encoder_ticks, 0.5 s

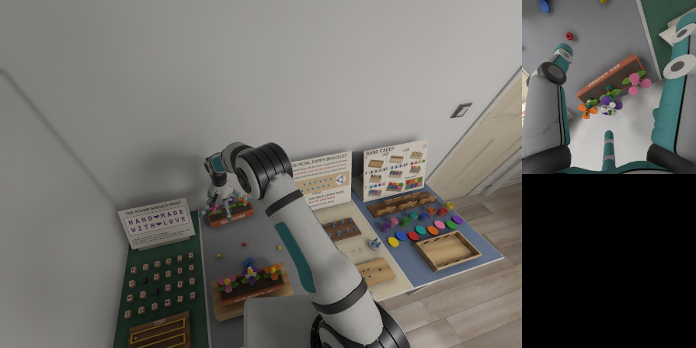R joints -30 57 75 0 48 10, 620 325 193, 0 0 -100, 94 34 0, 158, tips 0 -89 147, 113 -37 129, 53 72 147, -53 73 147, -111 -36 131. Torso joints 824. Base. Camera 23 185 1009, 69 -4 -73, -5 -100 0
1706,2698,2901,2049,2592,2165,158,0,-89,147,113,-37,129,53,72,147,-53,73,147,-111,-36,131,824,0,0,2048

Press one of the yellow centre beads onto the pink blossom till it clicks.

1703,2696,2911,2049,2583,2165,150,0,-80,147,113,-37,129,49,67,147,-49,67,147,-113,-37,129,824,0,0,2048
